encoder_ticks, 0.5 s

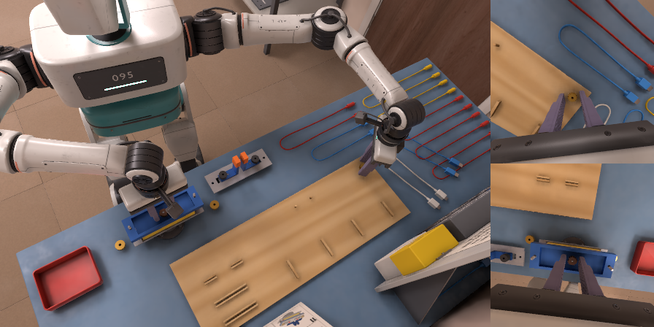R joints 117 9 -105 85 -62 84 -120, 441 4 89, 0 0 -100, 19 -98 0, 29. L joints 118 70 -122 65 -79 89 -131, 460 584 24, 0 0 -100, -83 56 0, 34. Torso joints 209. Base. Camera 759 33 923, -40 22 -89, 34 94 8
3385,2155,858,3019,1342,2998,681,29,3390,2841,664,2790,1144,3062,557,34,209,0,0,2048

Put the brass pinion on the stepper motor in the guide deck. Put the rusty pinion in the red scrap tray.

3384,2155,858,3020,1342,2997,682,10,3391,2841,664,2790,1144,3062,557,12,209,0,0,2048
